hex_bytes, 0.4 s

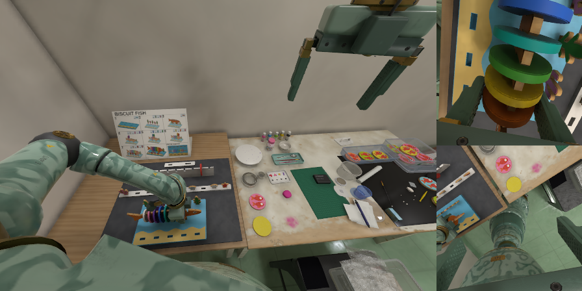R 200 128 249, 0 100 0, 96 0 -26, 110. L -145 624 222, 1 100 1, -8 -1 100, 56. Base. Camera 722, 0 71 70, 100 0 0

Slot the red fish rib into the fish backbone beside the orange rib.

8008008008008008000008007F97B380080080072B800800800
